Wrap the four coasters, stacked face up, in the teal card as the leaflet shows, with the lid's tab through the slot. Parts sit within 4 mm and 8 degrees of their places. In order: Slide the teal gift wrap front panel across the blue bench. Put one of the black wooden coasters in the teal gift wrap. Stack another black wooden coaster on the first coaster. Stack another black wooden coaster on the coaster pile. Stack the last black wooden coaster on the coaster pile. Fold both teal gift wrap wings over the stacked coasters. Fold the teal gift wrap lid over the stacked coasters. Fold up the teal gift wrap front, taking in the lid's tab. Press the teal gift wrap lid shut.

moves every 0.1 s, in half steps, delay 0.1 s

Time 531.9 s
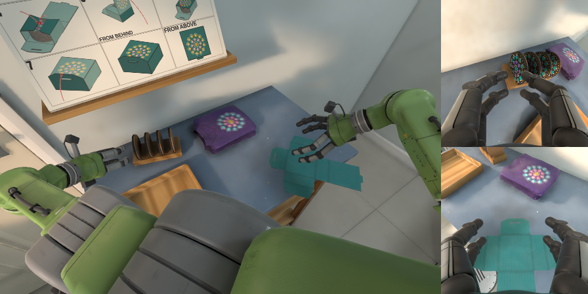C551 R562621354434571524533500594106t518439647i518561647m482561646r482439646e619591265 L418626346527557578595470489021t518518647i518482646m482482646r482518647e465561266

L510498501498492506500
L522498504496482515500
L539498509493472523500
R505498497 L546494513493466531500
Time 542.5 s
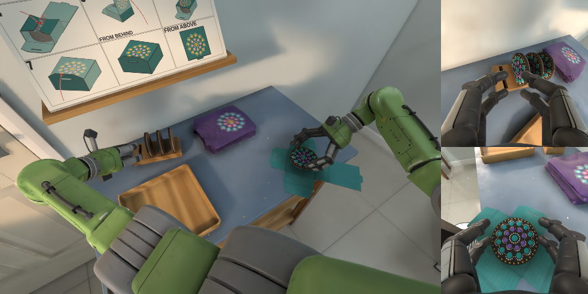C551 R568636351428567480473500596081t518451647i518548647m482550646r482450646e617590287 L428626350522560577596474493021t518518646i518481646m482481646r482519646e480572263

R504510499 L553500518492458535500
R502520499 L543504523495464530500
R501526498m500482500r500518500 L523514528499478518500
R500524500 L504522528
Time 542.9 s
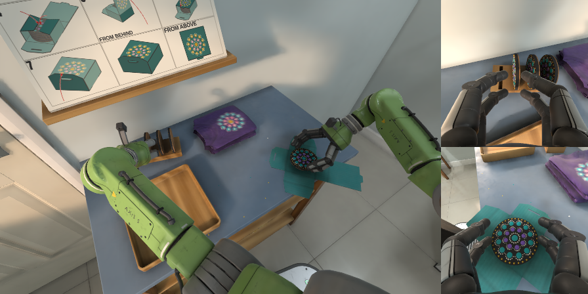C551 R568638351428567480473500596081t518451647i518548647m482550646r482450646e617590287 L437626353486565575598497521021t518518646i518481646m482481646r482519646e503585256

R498518499 L496520522
R499510498t500496500i500504500m500485501r500514501 L499514512t500498500i500502500m500502500r500498500
Rt500491500i500510500m500492502r500508502 Lt500496500i500504500m500504500r500496500
Rt500490500i500510500m500495502r500505502 Lt500496500i500504500
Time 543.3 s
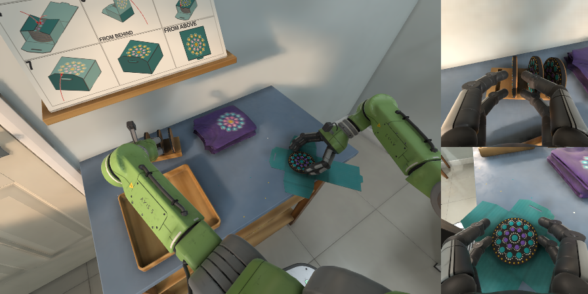C551 R568642351428567480473500596083t518451647i518549647m482550647r482450647e617590287 L437630358482564574597500524021t518518646i518482646m482481646r482518646e504585258

Rm500496502r500504502 Lt500496500i500505500m500504500r500496500
Rm500497501r500502501 Lt500496500i500505500m500504500r500496500
Rm500499500r500501500 L500500500t500496500i500505500m500504500r500496500
R500500500m500500499r500499500 Lt500497500m500504500r500496500
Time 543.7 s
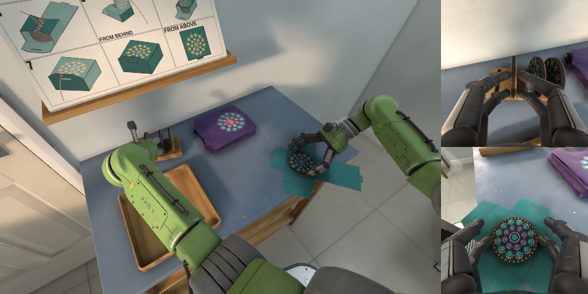C551 R568642351428567480473500596102t518441647i518558647m482551649r482449649e617590287 L437630358482564574597500524010t518513646i518487646m482486646r482514646e504585258

Rm500502499r500498499 Lt500497499i500505498m500505498r500495498
Rm500503499r500497499 Lt500493497i500511495m500510496r500490496
Rm500505499r500496499 Lt500490495i500516492m500515493r500485493
R502496499i500501500m500507499r500494499 L502496499
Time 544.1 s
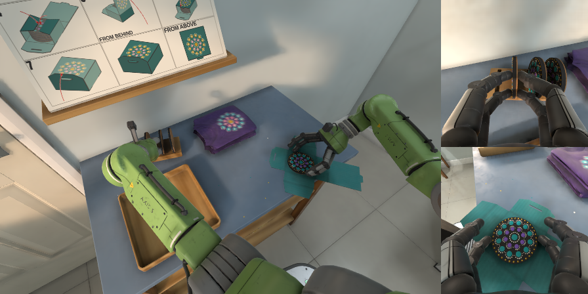C551 R568642351428567480473500596102t518441647i518559647m482553648r482447648e617590287 L437630359482564574597500524005t518511646i518489646m482489646r482511646e503584258

R504484499t500497500i500503500m500508499r500492499 L501486498m500513494r500487494
R502466501r500494499 L501472496i500514494
R484444504494500498500 L501456484501506502500
R460426507487498496500 L504446464501514504500
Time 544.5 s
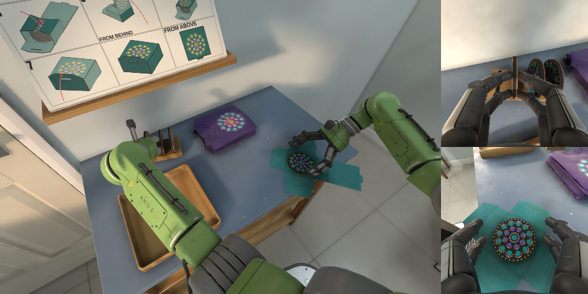C551 R568639352428567480474500596106t518438647i518561647m482561647r482439647e617590287 L437628359482564574597500524004t518510646i518490646m482490646r482510646e504584257

R438420513481498494500i500501500 L504446437502526507500
R423424515478498496500 L506456414504538509500
R414424515476498495500 L513462406505546512500
R414424515477498493500 L524464411508552515500
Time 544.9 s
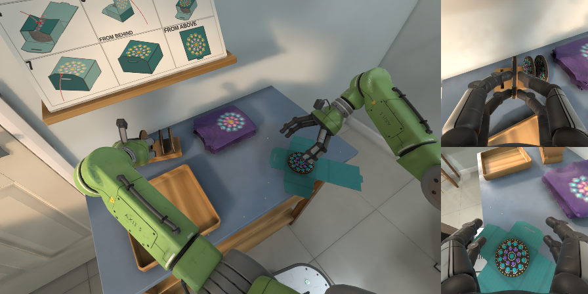C551 R556623354431566472473513595108t518438647i518562647m482562647r482438647e613586296 L438618346491563578600505507004t518510646i518490646m482490646r482510646e505585251

R416424515477498493500 L541470433512556516500
R418426516477498493500 L559478457516558517500
R418426516479498494500 L571484479520560518500
R423430515481498492500 L579488494522560519500
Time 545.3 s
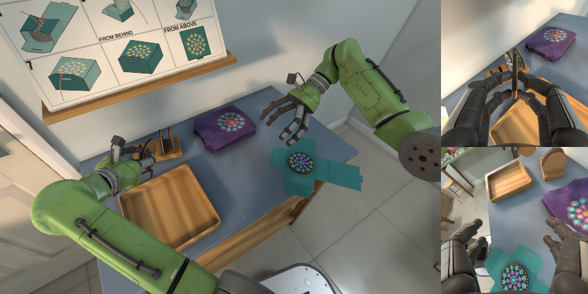C551 R538608357435564459473531591109t518438647i518562647m482562647r482438647e604577310 L447611332515557581594517471004t518510646i518490646m482490646r482510646e506585246

R440444512485498494500 L586492504526558518500
R461462505490498497500 L588496511528556517500
R483482501494500498500 L593498517533556516500
R498492499 L598498522537554517500
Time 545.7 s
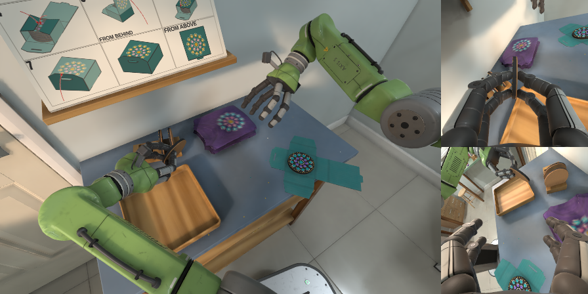C551 R525596360439562450473542586109t518438647i518562647m482562647r482438647e595567321 L465610333541546579572537441004t518510646i518490646m482490646r482510645e507586246

Re502514501 L598500527539550516500
L597500531542548512500
L597502531545548511500
L599502531547546512500
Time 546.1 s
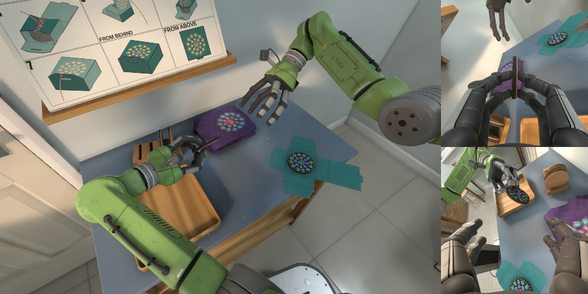C551 R524595360439562450473543586109t518438647i518562647m482562647r482438647e594567321 L485609338564531570542562434004t518510646i518490646m482490646r482510645e508587249

L597502531550542508500
L592500529548536506500
L573500521538526505500
L549500512526518503500
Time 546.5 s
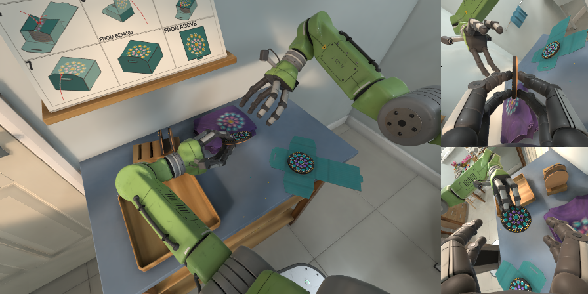C551 R524595360439562450473543586109t518438647i518562647m482562647r482438647e594567321 L506609345582514556519584450004t518510646i518490646m482490646r482510645e508587254

L526498505515510500500
L510498501
hold
hold
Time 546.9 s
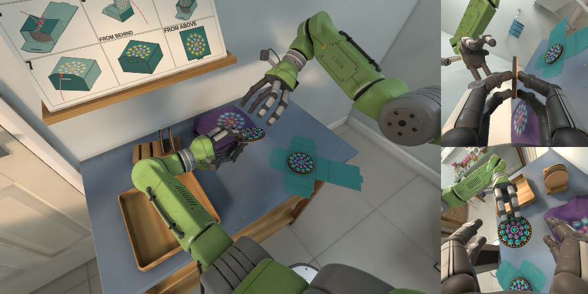C551 R524595360439562450473543586109t518438647i518562647m482562647r482438647e594567321 L512609346586509550515590459004t518510646i518490646m482490646r482510645e507586257

hold
R496506493
R492516485t500503500i500498500m500497500r500503500
R484528477i500497501m500496501r500503501
R481536472502500501500t500507501i500491502m500490502r500510502
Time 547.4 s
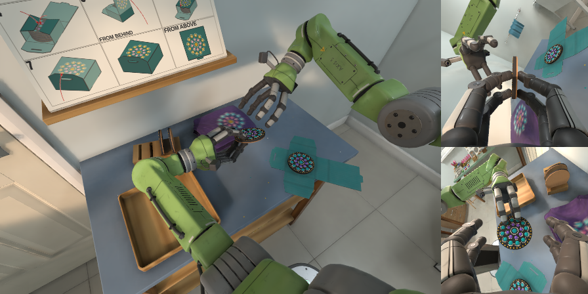C551 R523597359439562450473543586108t518438647i518562647m482561647r482439647e594568320 L512609346586509550515590459004t518510646i518490646m482490646r482510645e507586257

R483534474t500501500i500500499m500499500r500501500
R487526480t500503500i500495500m500494500r500506500
R492516485t500498499i500502499m500503499r500497499
R496508491t500501500i500497500m500498500r500502500
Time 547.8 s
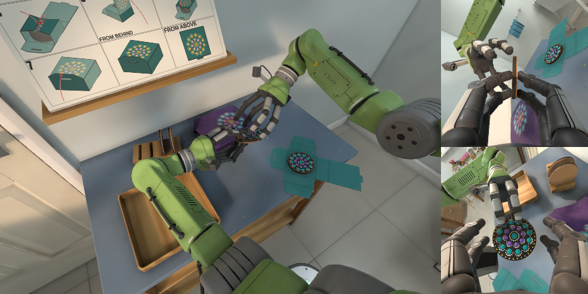C551 R519604354439562450473543586099t518442647i518557647m482556647r482444647e593571316 L512609346586509550515590459004t518510646i518490646m482490646r482510645e507586257

R501502496t500506500i500490500m500491500r500509500
Rt500505500i500497500m500497500r500503500
R502498499t500504499i500497499m500497499r500503499
Rt500502499i500498499m500503499r500497499
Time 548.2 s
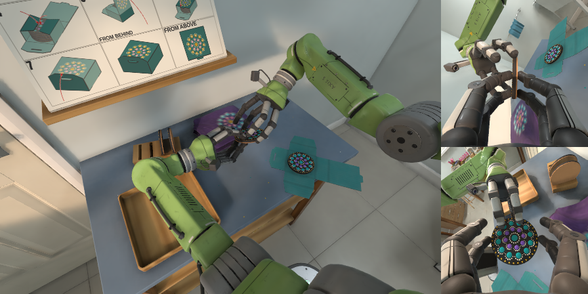C551 R518606353439562451473543586088t518447647i518551647m482551647r482448647e593572316 L512609346586509550515590459004t518510646i518490646m482490646r482510645e507586257

Rt500502500
Rt500503500i500498500m500502500r500498500
Ri500494500m500492500r500508500
Rt500501500i500499500m500497500r500503500
Ri500498500m500497500r500503500
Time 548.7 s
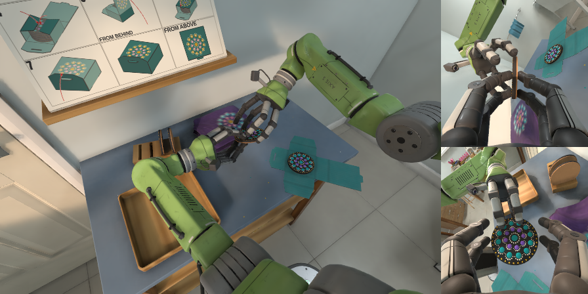C551 R518605353439562451473543586082t518451646i518548646m482553646r482447647e593572316 L512609346586509550515590459004t518510646i518490646m482490646r482510645e507586257

Rt500505500i500491500m500491500r500508500 Lt500493497i500511496m500510496r500490496
Rt500510500i500484499m500484500r500516500 Lt500498499i500504499m500503499r500497499
Rt500511500i500483499m500482500r500518500 Lt500501500i500499500m500499500r500501500
Rt500496500i500509500m500498500r500502500 Lt500501500m500499500r500501500
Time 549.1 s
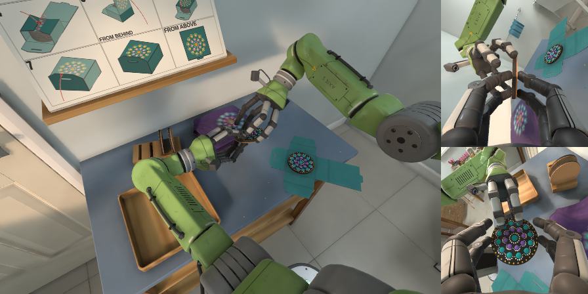C551 R518605353439562451473543586063t518457646i518536646m482550646r482450646e593572316 L512609346586509550515590459005t518511646i518489646m482489646r482511646e507586257

Ri500515501m500498500r500502500 Lt500502500i500498500m500498500r500502500
Rm500497500r500503500 Lt500502500i500498500m500498500r500502500
Lt500505500i500495500m500495500r500505500
Rm500495500r500505500 Lt500505500i500495500r500505500
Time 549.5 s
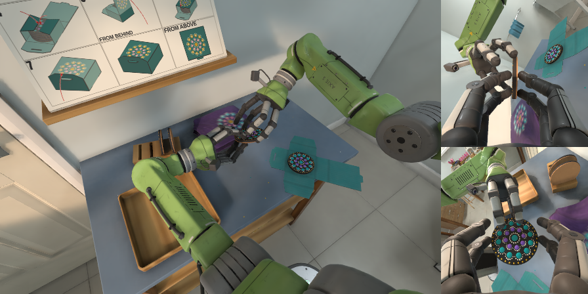C551 R518605353439562451473543586079t518452646i518547647m482551646r482449646e593572316 L512609346586509550515590459010t518513646i518487646m482487646r482513646e507586257

Rm500495501 Lm500496500
Rm500494501r500506500 Li500497500
R504498499 L501498498t500501501r500502501
R510500503m500493500 L488498490m500499501
R519502508r500506501 L472496483
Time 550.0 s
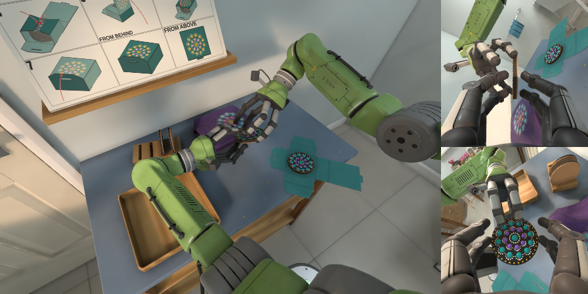C551 R518605353439562451473542586081t518452646i518548647m482551647r482449646e593572316 L512609346586509550515590459020t518518646i518482646m482482646r482517646e507586257

R536506511502500501500m500492500r500507501 L448490479490496499500
R554514509505500504500 L429486479476490495500
R572532502515502506500m500492500r500508500 L422482490461480491500
R586548492521502508500 L422480502450474485500
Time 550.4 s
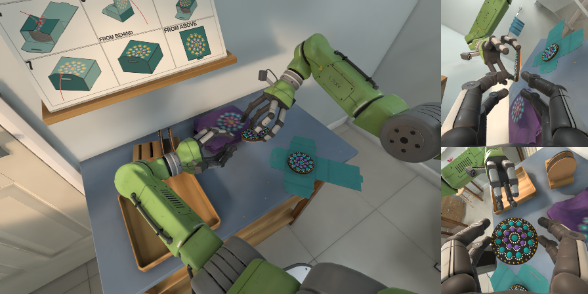C551 R525607355438562452473541587081t518451646i518548647m482550647r482449647e597573315 L502608343584512553518586453021t518518647i518482646m482482647r482519647e504585257

R594554486522502509500m500491500r500509500 L422480509445470482500
R594554486524502509500 L422482510445466482500
R591556487524502509500r500509500 L422490510445464480500
R591556487524502509500m500490500r500510500 L422498510448462479500
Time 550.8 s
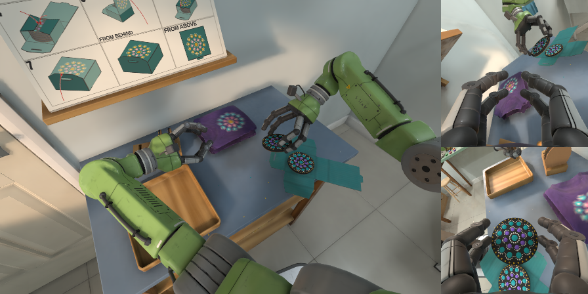C551 R544618354433565464473524593081t518451646i518548647m482550647r482449647e608583303 L484605344574524563540560430021t518518647i518481646m482482647r482519647e498582257

R589554488523502507500 L422506510450460477500
R585552487524500505500 L422514510452458478500
R565540490518500503500m500489500r500511500 L422524510455456476500
R544526492512500501500 L422534510457454475500
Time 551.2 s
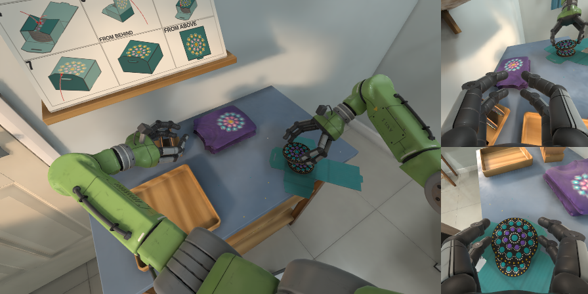C551 R562630352429566476473505596081t518451646i518548647m482550647r482450647e616589290 L467607347561537570567524430021t518518647i518481646m482482647r482519647e492579259

R522512496m500488500 L422544510460450474500
R509504498502500501500r500512500 L423550513464450475500
L423552513466448473500
L428550510470450475500
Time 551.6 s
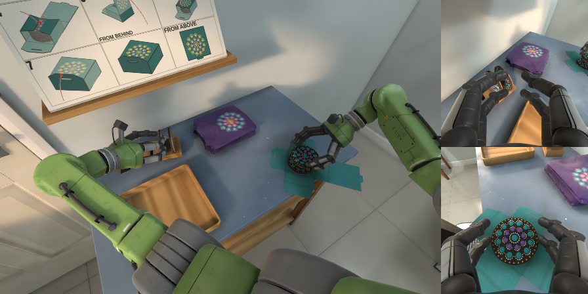C551 R568633351428567480473500596081t518451646i518548647m482550647r482450647e617590286 L450616350544548575588490454021t518518647i518481646m482482647r482519647e486576261

Rm500487499r500513499 L446538505478460483500
R501498498 L466524503486474490500
L485514502493486496500
Rm500486500r500514500 L496504501496494499500
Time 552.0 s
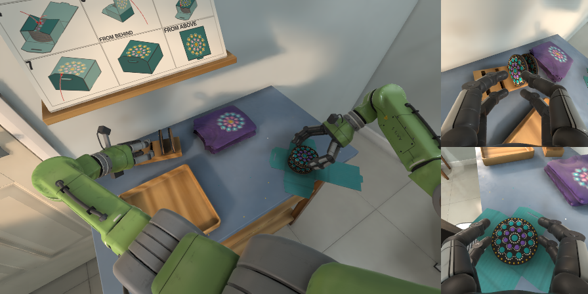C551 R568634351428567480473500596081t518451646i518548647m482550646r482450646e617590286 L437624352531556577594471483021t518518647i518481646m482482647r482519647e482573263

hold
hold
Rm500485500
Rr500515500
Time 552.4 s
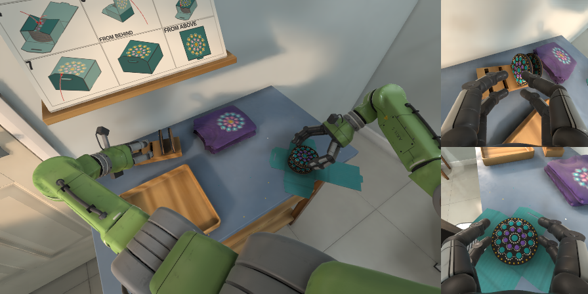C551 R568634351428567480473500596081t518451646i518548647m482550646r482450646e617590286 L436625352529557577594470486021t518518647i518481646m482482647r482519647e482573264

L504498499499498502500
Rm500484500 L514498502498492508500
Rr500516500 L526498503498482514500
L544500507495470524500
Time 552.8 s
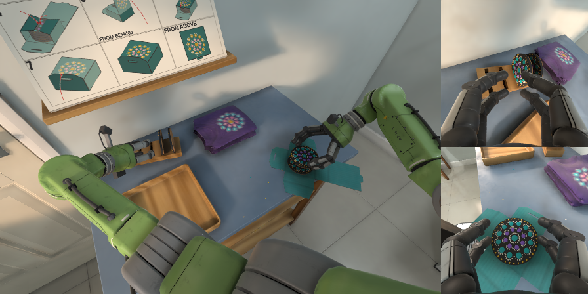C551 R568634351428567480473500596081t518451646i518548647m482550646r482450646e617590286 L437625352524559577596473491021t518518647i518481646m482482647r482519647e484574263

R504500499 L557498512492462533500
R504510499m500483500r500517500 L557500519492460533500
R502522499 L548506522495464530500
R500528500 L526514526499478518500
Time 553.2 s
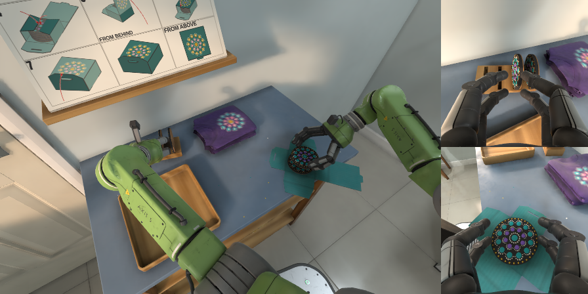C551 R568635351428567480473500596081t518451646i518548647m482550646r482450646e617590287 L447626356490565576598494517021t518518647i518481646m482482647r482519647e506584254

R498528499r500518500 L504520528
R498520499m500482500 L496520522
R499510498t500497500i500504500m500486500r500515501 L496514513500500500500t500496500i500502501m500504500r500497500
R501504496t500491500i500510500m500492502r500508502 Lt500494500i500504501m500506500r500494500
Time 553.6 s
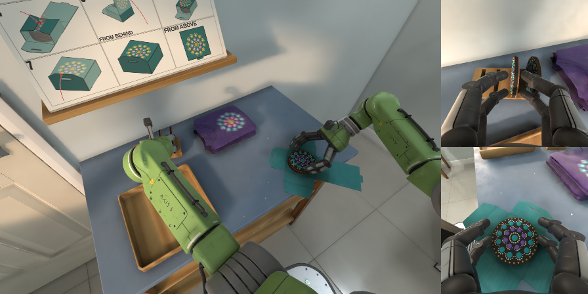C551 R568640352428567480473500596081t518451646i518548647m482550647r482450647e617590287 L448630361482564575597500524021t518518647i518481646m482482647r482518647e509585255

Rt500490500i500510500m500495502r500505502 Lt500494500i500505500
Rm500496502r500503502 Lt500495500i500506500m500506500r500494500
Rm500497501r500501501 Li500506500r500495500
Rm500498501r500499500 Lt500496498i500506498m500507497r500494498
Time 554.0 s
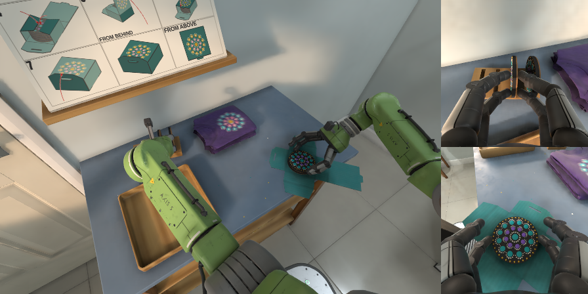C551 R568641351428567480473500596101t518441647i518558647m482552648r482450649e617590287 L448630361482564575597500524009t518511647i518487647m482487647r482512647e509585255

Rm500500501r500498500 Lt500492496i500510495m500512494r500490495
Rm500501500r500497499 Lt500491495i500511494m500514493r500489494
Rm500503499r500497499 L502498499
Rm500505498r500495498 Lt500490496i500513494m500515493r500488494
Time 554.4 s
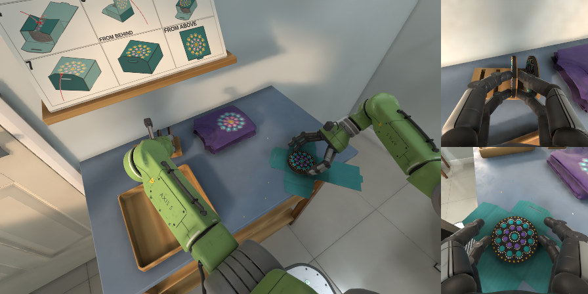C551 R568641351428567480473500596101t518441646i518558647m482552649r482447648e617590287 L448630361482564575597500524004t518510646i518489646m482489646r482509646e509585255

R502496499t500499500i500502500m500507498r500494499 L502496499t500490496m500516493r500487494
R504482499t500497500i500504500m500508499r500493499 L502486499
R502466501498500499500 L501472496500502500500
R484444506494500498500 L499452481501510502500
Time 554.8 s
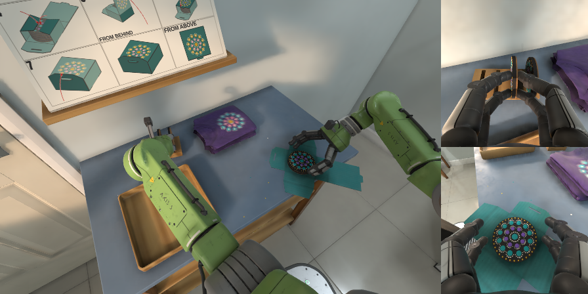C551 R568638351428567480473500596106t518439647i518561647m482560647r482440647e617590287 L448629361482564575597500523004t518510646i518490646m482489646r482509645e509584255

R462428510488498497500 L499442462500522506500
R438422513483498495500r500499500 L496440434503540511500
R421426514476498495500 L494446415506556514500
R414428516476498495500 L501454413511562518500
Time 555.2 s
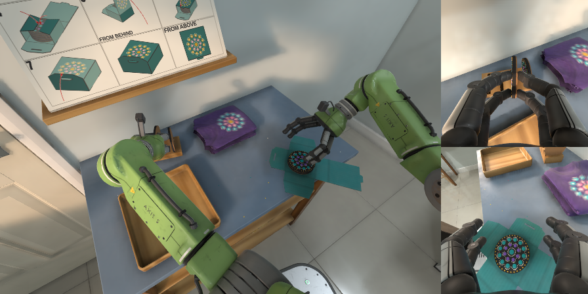C551 R559624354430567473473510596108t518438646i518562647m482562647r482438647e615587292 L448617351494563578600506503004t518509646i518489646m482489646r482509645e509584252

R414428515477498493500 L512460424515564519500
R416428515477498493500e455462568 L531470443520564518500
R416428515477498493500e451456567 L549476462522562519500
R418428516479498492500e447448566 L564484479524560517500
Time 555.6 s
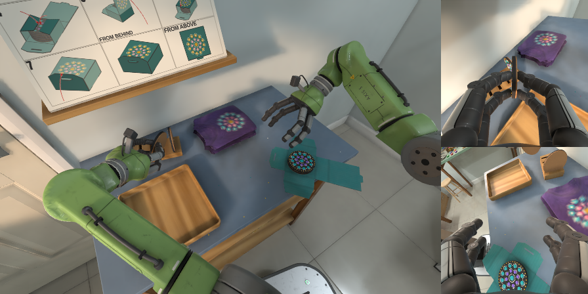C551 R540609357434564461472528592108t518438646i518562647m482562647r482438647e606580307 L453610337522554581590522461004t518509646i518489646m482489646r482509645e506584248

R423430515479498492500e447442560 L576488491528560519500
R441448510485498494500e457452546 L585496502534558518500
R463464506490500497500e473466528 L593500510537556517500
R483482501496500499500e487486515 L599502518539554516500e498500508
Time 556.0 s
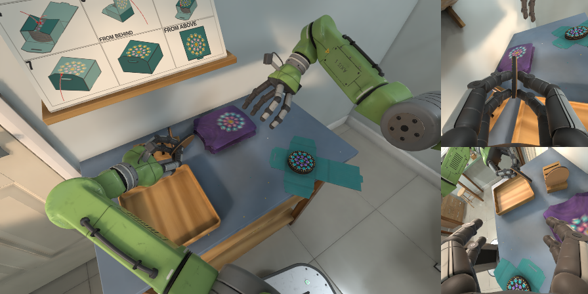C551 R525597359439562451473542587108t518438646i518562647m482562647r482438647e596569320 L470608336548542577563545436004t518509646i518489646m482489646r482509645e506584248

R498492499 L604502522544552515500
L609506526547548512500
L607506527549546510500
L605506527551544511500
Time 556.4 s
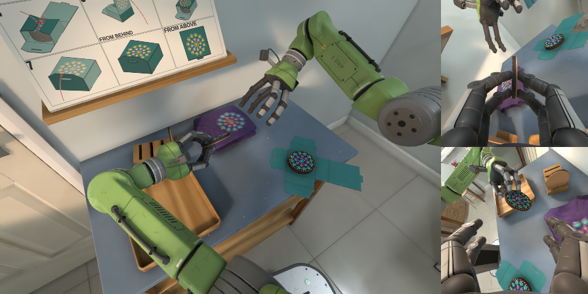C551 R524595360439562450473543586108t518438646i518562647m482562647r482438647e594567321 L492608341571525566534570437004t518509646i518489646m482489646r482509645e507585250

L600506527550540508500
L577504521539528503500
L550502513527518502500
L528500504514510502500
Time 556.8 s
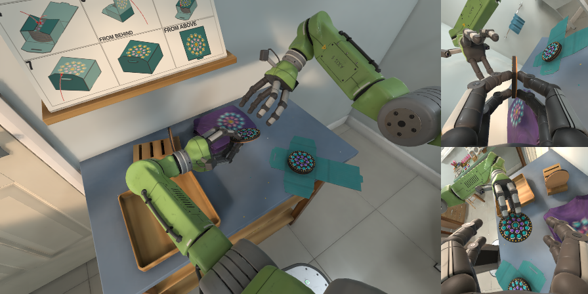C551 R524595360439562450473543586108t518438646i518562647m482562647r482438647e594567321 L510609346584511553516588456004t518509646i518489646m482489646r482509645e507586256

L513500500506504500500
hold
L502498499
hold
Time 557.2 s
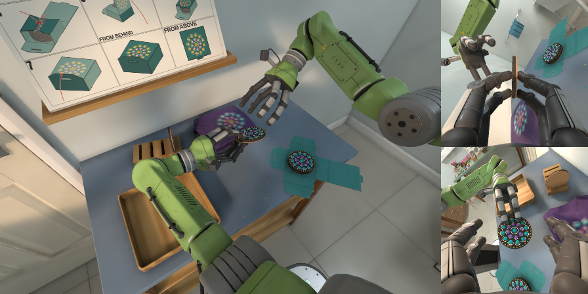C551 R524595360439562450473543586108t518438646i518562647m482562647r482438647e594567321 L512609346586508550515590460004t518509646i518489646m482489646r482509645e507586257

hold
hold
hold
L501498498
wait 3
R498506493
R492516485t500503500i500498500m500498500r500503500
R486528477501498498500
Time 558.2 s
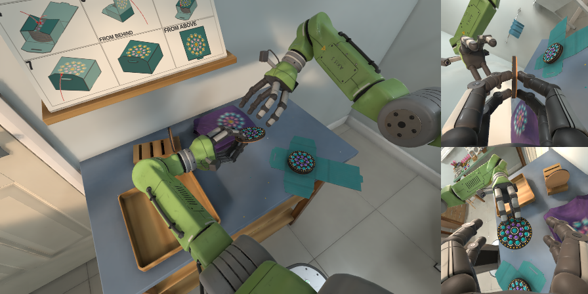C551 R523596359439562450473543586108t518438646i518562647m482562647r482438647e594567321 L512610346586508550515590460004t518509646i518489646m482489646r482509645e507586257

R483536472t500507501i500491501m500492501r500509501
R483534472501500498500t500502500i500497500m500497500r500502500
R487526480t500503501i500494501m500494501r500506501
R493514488t500498499i500502499m500501499r500498499
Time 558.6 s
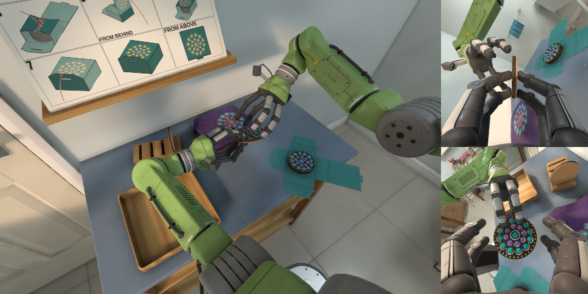C551 R520603354441563450473543586097t518443647i518556647m482556647r482444647e593570317 L512610346586508550515590460004t518509646i518489646m482489646r482509645e507586257

R498508491t500501500i500497500m500497500r500504500
R501502496t500506500i500490500m500490500r500510500
Rt500504500i500497500m500497500r500504500
Rt500504500i500497500m500497500r500504500
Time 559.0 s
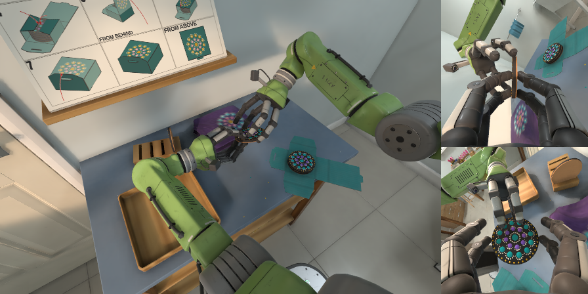C551 R519605353440563450473543586088t518446647i518551647m482552647r482449647e593571316 L512610346586508550515590460004t518509646i518489646m482489646r482509645e507586257

Rt500502500i500499500m500502500r500499500
Rt500502500
Rt500503500
Rt500503500i500495500m500493500r500507500
Rt500508500i500488499m500485499r500515499
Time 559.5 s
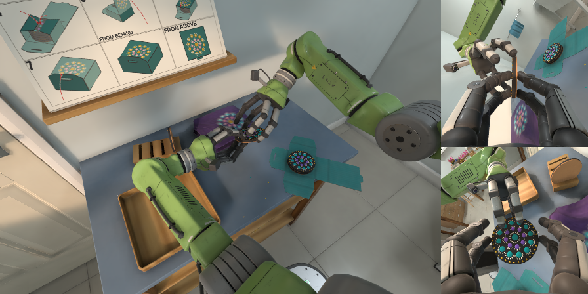C551 R519605353440563450473543586083t518450647i518549647m482553647r482448647e593571316 L512610346586508550515590460004t518509646i518489646m482489646r482509645e507586257

Rt500511500i500483499m500480499r500520499
Rr500519499
Rt500495500i500509500m500498500r500501500
Ri500514500 Lt500492496i500510496m500512494r500491496
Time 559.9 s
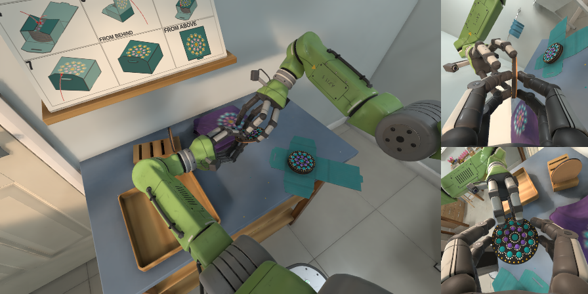C551 R519605353440563450473543586057t518461647i518534646m482551647r482451647e593571316 L512609346586508550515590460004t518509646i518489646m482489646r482509645e507586257

Rm500497500 Lt500497499i500503499m500504499r500497499
Rm500496500r500503500 Lt500501500i500499500m500499500r500501500
Rm500495500 Lt500501500i500499500m500499500r500501500
Rr500504500 Lt500502500i500498500m500498500r500502500
Rm500494500 Lt500502500i500498500m500498500r500502500
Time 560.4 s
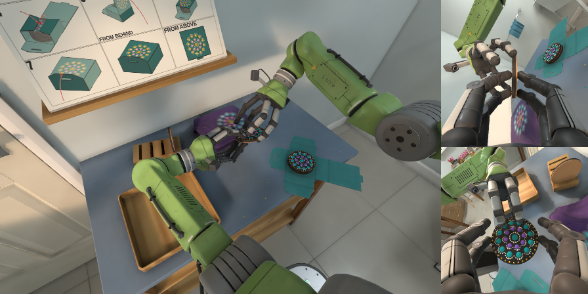C551 R519605353440563450473543586080t518452647i518548646m482551647r482449647e593571316 L512609346586508550515590460007t518511646i518488646m482488647r482511646e507586257

Rr500505500 Lt500506500i500495500m500495500r500505500
Rm500493500 Lt500506500m500495500r500505500
Rr500506500 Lr500505500
hold
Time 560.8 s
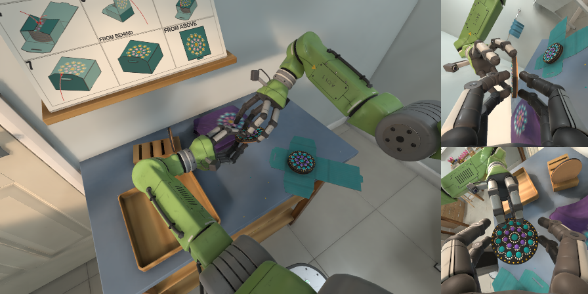C551 R519605353440563450473543586080t518452647i518548646m482551646r482449646e593571316 L512609346586508550515590460016t518516646i518484646m482484646r482515646e507586257

Rm500493500r500507500 L499498498i500499500
R510500503m500492500 L488498490
R519502506502500501500r500508500 L474496482498498501500
R536506511504500501500 L450494479488494499500
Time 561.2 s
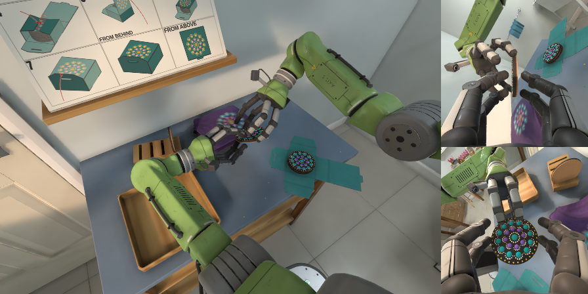C551 R519605353440563450473543586080t518452647i518548646m482550646r482449646e593571316 L511609346586508550515590460020t518518646i518482646m482482647r482518646e507586257

R553514511505500504500m500491500 L431494480476490495500
R572528502512502508500r500509500 L428494491462482489500
R586542492520502510500 L434498506448474485500
R591550487522502509500m500490500r500510500 L438498511444470484500
